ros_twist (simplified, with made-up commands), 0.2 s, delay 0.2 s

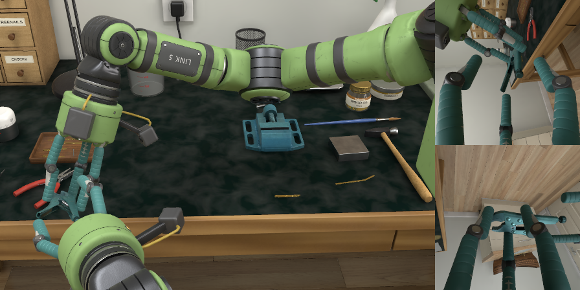R 608 -162 136, 31 39 -86, -81 58 -3, 41. L 581 -89 164, 46 -86 -21, -54 -8 -83, 75. Camera 410 412 601, -3 -83 -56, -100 3 0

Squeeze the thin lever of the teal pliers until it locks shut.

right_twist: {linear: {x: 0.001, y: 0.002, z: 0.000}, angular: {x: 0.00, y: 0.00, z: 0.00}}
right_gripper: {position: 0.032}
left_twist: {linear: {x: 0.002, y: -0.010, z: -0.018}, angular: {x: 0.02, y: 0.02, z: 0.00}}
left_gripper: {position: 0.077}
